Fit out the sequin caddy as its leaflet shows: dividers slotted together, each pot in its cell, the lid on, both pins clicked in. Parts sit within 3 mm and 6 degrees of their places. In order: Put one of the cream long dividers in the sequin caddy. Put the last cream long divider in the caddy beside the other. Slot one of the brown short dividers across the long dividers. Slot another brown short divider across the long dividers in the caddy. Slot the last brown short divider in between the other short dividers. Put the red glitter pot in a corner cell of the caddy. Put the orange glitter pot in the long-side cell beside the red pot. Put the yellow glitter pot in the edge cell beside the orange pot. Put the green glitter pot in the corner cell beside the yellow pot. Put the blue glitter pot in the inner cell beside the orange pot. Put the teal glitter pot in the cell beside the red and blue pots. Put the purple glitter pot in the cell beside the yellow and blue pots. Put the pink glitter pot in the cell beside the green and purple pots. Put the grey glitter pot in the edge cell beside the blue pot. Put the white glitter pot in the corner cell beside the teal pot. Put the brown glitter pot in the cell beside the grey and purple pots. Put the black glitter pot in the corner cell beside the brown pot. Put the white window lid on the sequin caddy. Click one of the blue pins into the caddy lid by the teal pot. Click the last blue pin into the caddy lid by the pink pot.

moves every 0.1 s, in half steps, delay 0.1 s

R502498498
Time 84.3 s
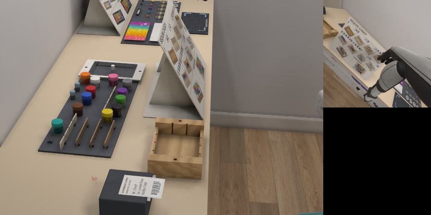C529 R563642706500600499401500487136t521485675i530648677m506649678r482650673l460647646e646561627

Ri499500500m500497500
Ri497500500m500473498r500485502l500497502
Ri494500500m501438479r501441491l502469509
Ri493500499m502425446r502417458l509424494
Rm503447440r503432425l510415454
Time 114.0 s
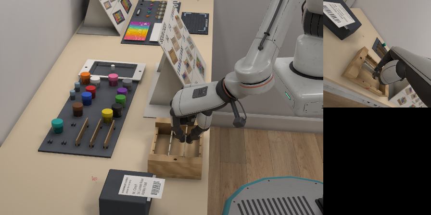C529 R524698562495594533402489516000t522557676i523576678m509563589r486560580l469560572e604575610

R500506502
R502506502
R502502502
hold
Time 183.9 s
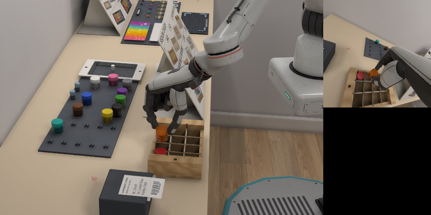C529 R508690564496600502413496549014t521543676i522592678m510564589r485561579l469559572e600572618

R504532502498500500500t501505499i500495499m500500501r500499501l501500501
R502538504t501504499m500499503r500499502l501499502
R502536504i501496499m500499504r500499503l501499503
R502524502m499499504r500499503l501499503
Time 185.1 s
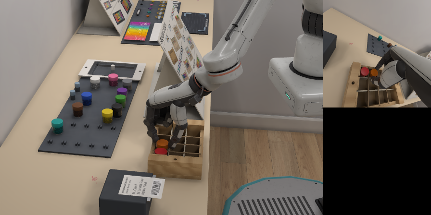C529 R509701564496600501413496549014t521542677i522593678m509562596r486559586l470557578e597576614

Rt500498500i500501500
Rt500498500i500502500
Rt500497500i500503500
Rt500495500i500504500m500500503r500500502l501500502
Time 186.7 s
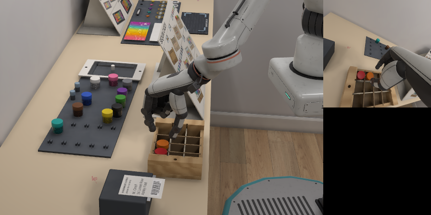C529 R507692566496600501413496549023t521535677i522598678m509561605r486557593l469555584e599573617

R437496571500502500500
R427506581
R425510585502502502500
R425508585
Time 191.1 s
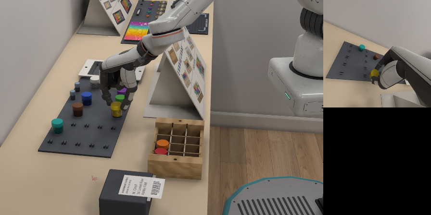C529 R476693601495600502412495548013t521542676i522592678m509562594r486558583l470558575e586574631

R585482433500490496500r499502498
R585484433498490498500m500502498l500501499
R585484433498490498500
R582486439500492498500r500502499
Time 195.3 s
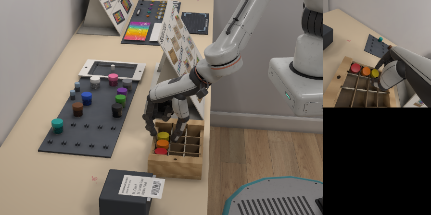C529 R509702573495600502407495537023t521536677i522598678m509562600r486558589l469557581e599571621

R502488502m500500503r500500503
R502476504m500500503l500499502
R498460508500502500500m500500503r500499502
R495450514502504498500l501499501
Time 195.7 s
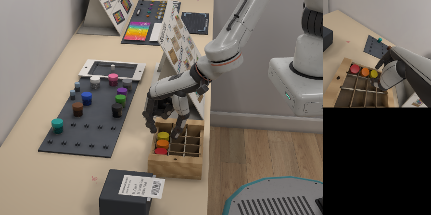C529 R509698574495600502407495537023t521536677i522598678m509562604r486558593l469556584e600570622

R481458533504508498500r500499501
R468476555508514496500
R455496578510520494500
R445504588512524494500
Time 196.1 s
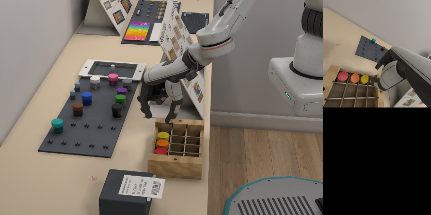C529 R504691583498600506410496544023t521536677i522598678m509562605r486557594l470556584e600568625

R444508592514526493500
R445506590514526493500
R446508592512526494500
R444508594512524494500
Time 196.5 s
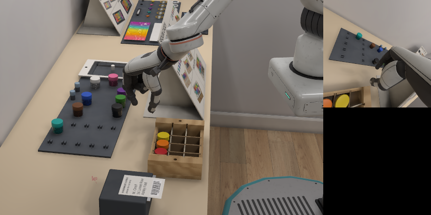C529 R492693602506599514420496560023t521536677i522598678m509562605r486557594l470556584e591573626

R444508594512524494500
R444508592512524494500
R449508586512522494500
R455510576510520494500
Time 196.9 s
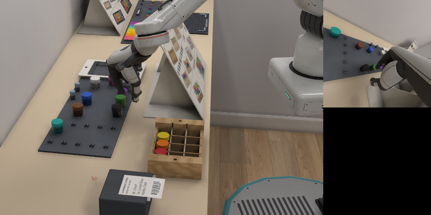C529 R480695623515597519432496574023t521536677i522598678m509562605r486557594l470556584e579581629

R470508551506514496500
R487504527504506498500
R496500510
R498500506502502502500
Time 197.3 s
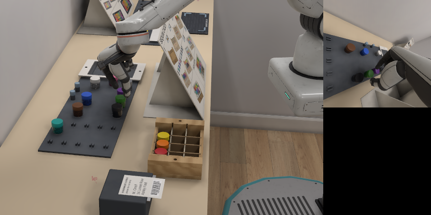C529 R475697632521595521439496579023t521536677i522598678m509562605r486557594l470556584e571588631

R498500504
hold
hold
R502498502
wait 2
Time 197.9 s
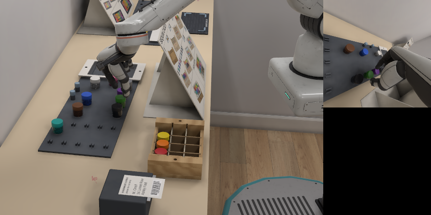C529 R474697633521595522440495580023t521536677i522598678m509562605r486557594l470556584e570589631

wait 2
R502504502
R502512502498498500500
R502524502
R502528502
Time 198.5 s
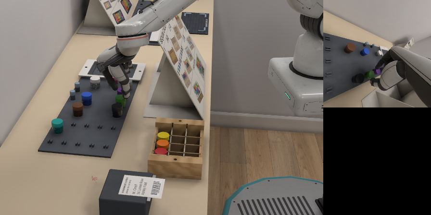C529 R474699633520596521439495579023t521536677i522598678m509562605r486557594l470556584e570589631

R502524502
R502512502500500500500
R502504502
hold
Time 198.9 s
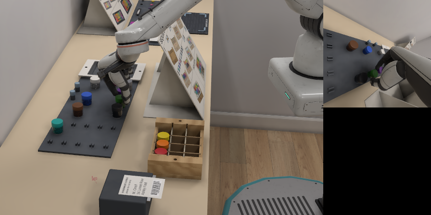C529 R474704633521595521439496579023t521536677i522598678m509562605r486557594l470556584e569591630

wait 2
Rt500506500i499495500
R502500502
Rt500505500i500494500
R502498502t500505500i501494500
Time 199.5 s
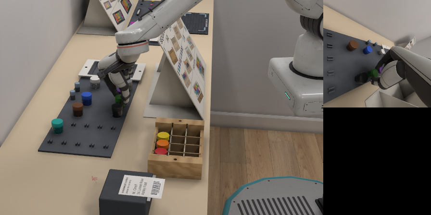C529 R474704633521595521439496579016t522540677i521594678m509562605r486557594l470556584e569591630

Rt500502499i500496499
R502496502t501507498i501493498m500500498r500500497l500500498
Rt501512496i501489496m500499495r500500496l501500496
R502494502t501513497i502488497r500500496
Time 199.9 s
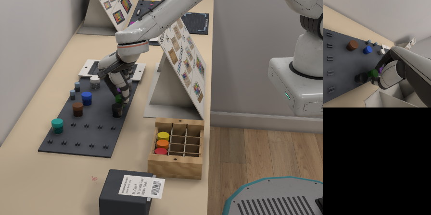C529 R474704633521595521439496579014t522541677i522592678m509562604r486557592l470556583e569591630

R502488502t501513497m500500495r500500496l501501496
R502476502m500500495r500500496l501501496
R504460498i501488497r500501496
R510448490500496500500m500500496r500501496l500501497
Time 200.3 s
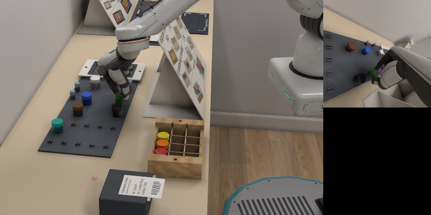C529 R474700633521595521439496579013t522542676i522592678m509561597r486557587l470557578e569590631

R523452471500490500500m500500496r500501496l500501497
R540464450500484500500
R553476430502478500500m500501496r499501497l500501497
R561484418502474500500
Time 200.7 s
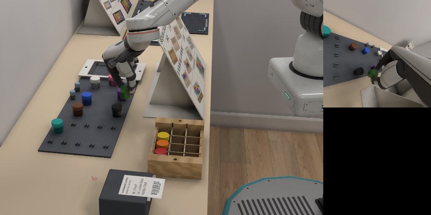C529 R480692624518596523432495573013t522542676i521592678m510561592r486558582l470558575e576583630

R567488411500472498500m500502498r499502498l500501498
R567490413498472498500
R567488413498472498500
R565488415500472498500m500501499r500502499
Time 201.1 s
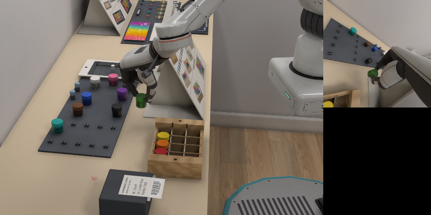C529 R494689605513595527418495557014t522542676i521592678m510563590r486560580l469559572e587576625

R563490415500472498500
R561492422498474498500
R550500438498480498500
R532506459498488498500
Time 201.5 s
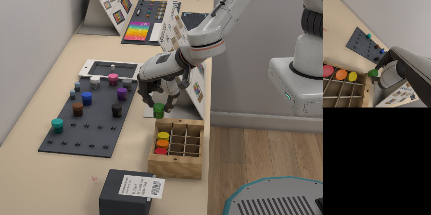C529 R507688588507595530408495539015t522542676i521592678m510564589r486561580l469559572e597572622

R517512479498494498500
R506508494
R500504502
R500502502
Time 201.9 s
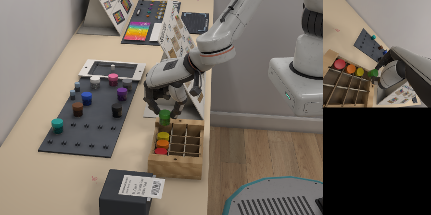C529 R510690583507595530407495535015t522542676i521592678m510564589r486561580l469559572e598572620

hold
hold
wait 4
R502502504t501509498i502490498
R504510506t500507498i501492498
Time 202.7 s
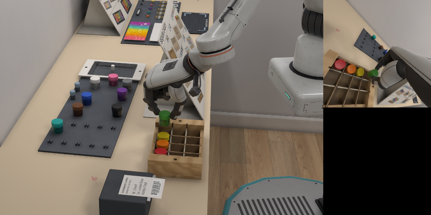C529 R510690583507595530407496536015t522542676i521592678m510564589r486561580l469559572e598572620

R504522506t501506499i501493499
R502532504t500505499i500494499m500499502r500500501l500500501
R502540502t500505499i500495499m499499503r500499502l501500502
R502540502t500504499i500496499m499499504r500499503l501499503
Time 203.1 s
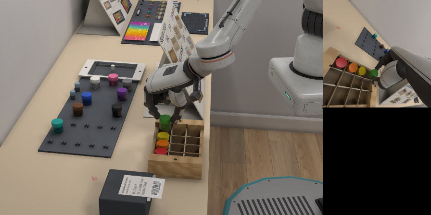C529 R510695584507595530407496536015t522541677i521592678m510564589r486561580l469559572e597573618

R502526502m500500504r500499503l501499503
R502514502
R502504502m500500503r500499502l501499502
Rm500500503r500499502l501499502
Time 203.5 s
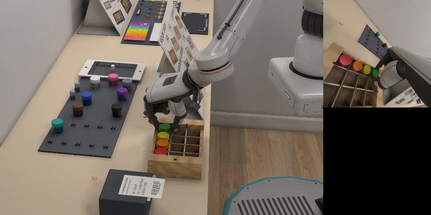C529 R510701584507595530407496535015t521541676i521593678m509563594r486560584l469558576e595576616

R502498502498500500500t501503499i501496499
Rm500500502
Rr500500501l500500501
Rt500502500i500497500
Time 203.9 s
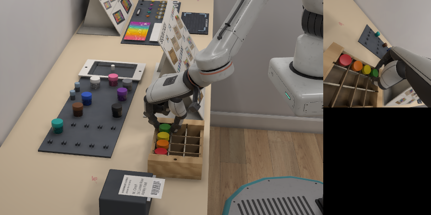C529 R510702584507595529407496536015t522541676i522593678m510562596r486559586l470557577e595576616

Rt500501500i500499500
Rt500499500i500501500m500500499r500500499l500500499
Ri500502500
Rt500498500i500502500
Rt500498500i500503500
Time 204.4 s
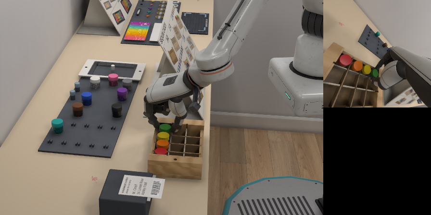C529 R510702584507595529407496536017t522539677i522593678m510562596r486559586l469557577e595576616

Rt500497500i500505500l501500500
Ri500505500
Ri500504500m500500501r500500501l501500501
hold
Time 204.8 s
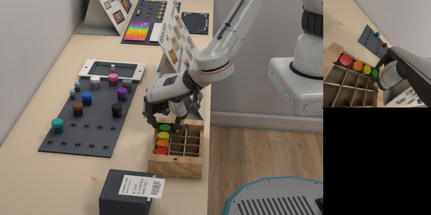C529 R510702584507595529407496536022t522536677i522598678m510562596r486559585l469557577e595576616

hold
Ri499501500
hold
R502488504
R500476504
R498458508
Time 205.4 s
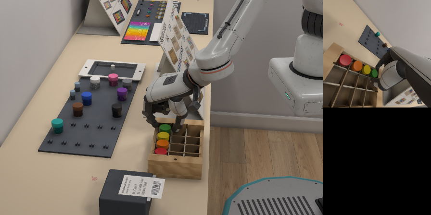C529 R510700584507595529407496535023t522536676i522599678m510562597r486559586l470557578e595575617

R490450512500504502500
R471458527496512502500i500499500m500500503r500499502l500500502
R450476544494518502500r500500503l500499503
R432492561492526504500t500499500m499500503r500500503l501498504
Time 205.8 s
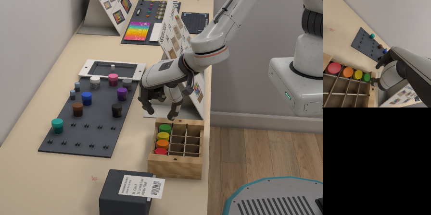C529 R505692588507596527409495541023t522536676i521599678m510562598r486558588l470556579e596573620

R421500569490530506500i500499500m499500503r500500503l501499503
R419506573490530506500m499500503r499500503l500500503
R419504573490530508500m500500503r499500503
R417504575490532510500m500500503r500499502
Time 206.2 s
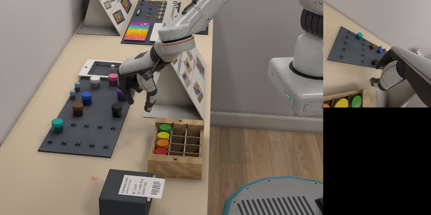C529 R488692602509598518420496560023t522535676i521599678m509562602r486558592l470555584e587576624

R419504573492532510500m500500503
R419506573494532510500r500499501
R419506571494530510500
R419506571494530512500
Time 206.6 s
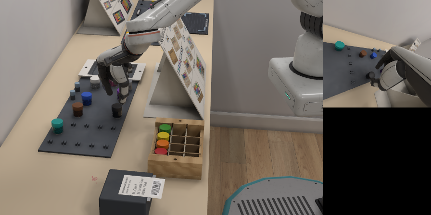C529 R470694617506599510438496578023t522535676i521599678m509561605r486557594l469555584e576584628

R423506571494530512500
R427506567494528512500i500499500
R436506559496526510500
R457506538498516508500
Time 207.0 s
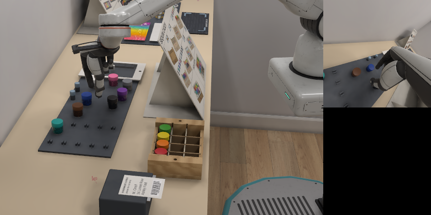C529 R453696631501600504457496590023t522535676i522599678m509561605r486557594l469555584e564595632

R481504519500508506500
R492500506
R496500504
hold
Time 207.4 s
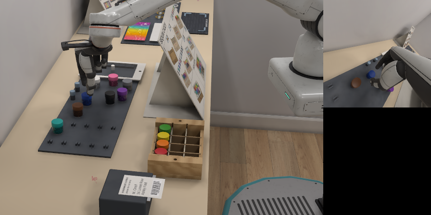C529 R448697635499600504462496593023t522535676i522599678m509561605r486557594l469555584e560602634

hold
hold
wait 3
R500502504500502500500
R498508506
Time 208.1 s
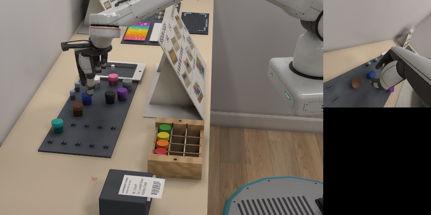C529 R447697635498600504462495593023t522535676i522599678m509561605r486557594l469555584e560602634

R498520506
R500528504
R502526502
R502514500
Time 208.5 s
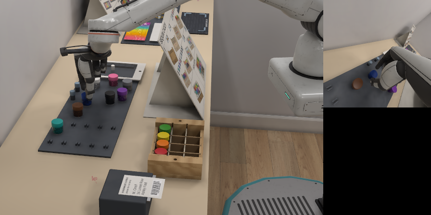C529 R447702636499600504463495593023t522535676i522599678m509561605r486557594l469555584e559605634

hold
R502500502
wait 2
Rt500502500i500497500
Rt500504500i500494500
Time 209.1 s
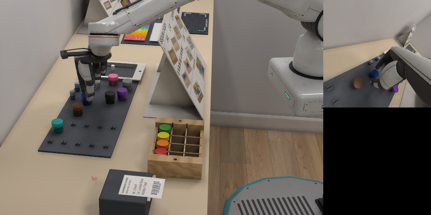C529 R447703636498600504463495593023t522535676i522598678m509561605r486557594l469555584e558605634

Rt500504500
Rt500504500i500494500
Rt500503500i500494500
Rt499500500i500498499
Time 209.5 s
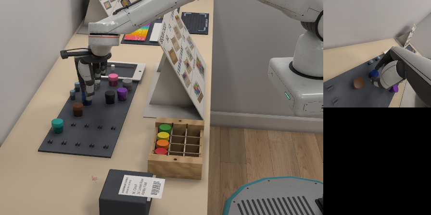C529 R447703636498600504463495593016t522540677i522592679m509561605r486557594l469555584e558605634

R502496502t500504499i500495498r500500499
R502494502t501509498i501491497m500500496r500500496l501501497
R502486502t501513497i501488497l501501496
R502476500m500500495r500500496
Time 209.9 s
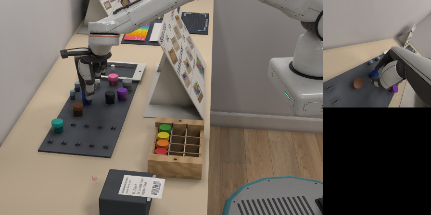C529 R447703636498600504463495593015t522540676i522590678m509562603r486557591l470556582e558605634

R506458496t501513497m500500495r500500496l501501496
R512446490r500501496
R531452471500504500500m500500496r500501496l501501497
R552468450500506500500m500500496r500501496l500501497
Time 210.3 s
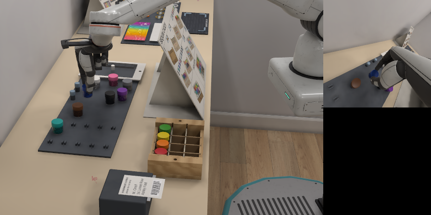C529 R449694634498600504464495593014t522540676i522590678m509562597r486558586l470557578e560601634

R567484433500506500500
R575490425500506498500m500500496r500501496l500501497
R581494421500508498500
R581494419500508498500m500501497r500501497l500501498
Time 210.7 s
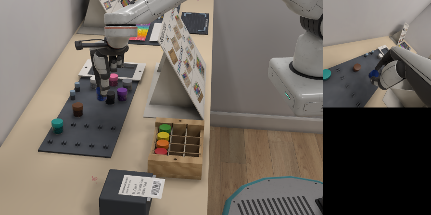C529 R463690619498600504468495595014t522540676i522590678m509562592r486559582l469559574e568593628

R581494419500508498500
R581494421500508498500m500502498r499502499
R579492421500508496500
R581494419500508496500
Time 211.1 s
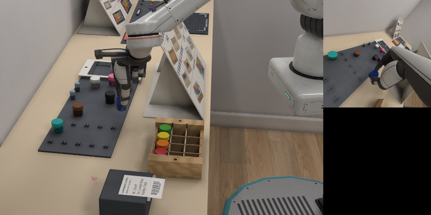C529 R480689602497600505474495596015t522541676i522590678m509564590r486560580l469559573e576588621

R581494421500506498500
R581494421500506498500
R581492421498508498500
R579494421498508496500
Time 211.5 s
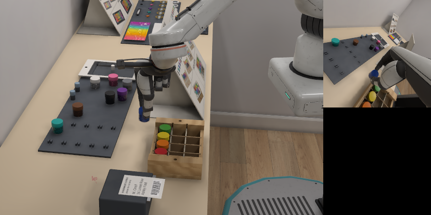C529 R497688584498600505479494598015t522541676i522590678m509564589r486560580l469559573e582587613

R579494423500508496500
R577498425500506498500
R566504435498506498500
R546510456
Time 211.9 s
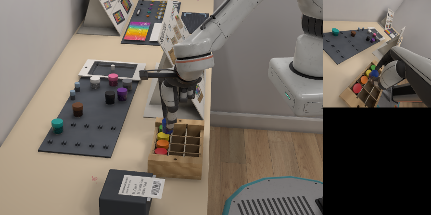C529 R513687567498600505484494599015t522541676i522590678m509564589r486560580l469559573e588588606

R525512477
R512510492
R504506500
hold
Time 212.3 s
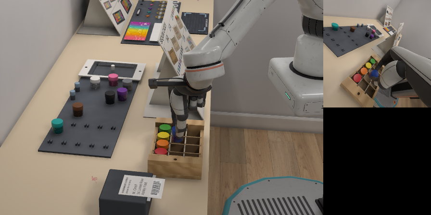C529 R518689562499600505485495599015t522541676i522590678m509564589r486560580l469559573e590590602

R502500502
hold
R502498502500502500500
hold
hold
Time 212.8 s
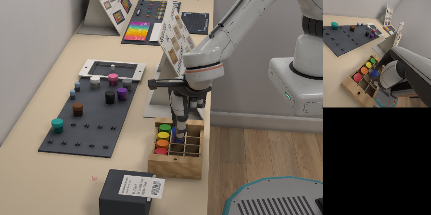C529 R518690562500600505486495599015t522541676i522590678m509564589r486560580l469559573e590591602

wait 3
R500504504t500509498i501492498r500501499
R500510504t500507498i501494498
R502522504t500506499i501495499
R504532504t500505499i501495499m500499501r500500501
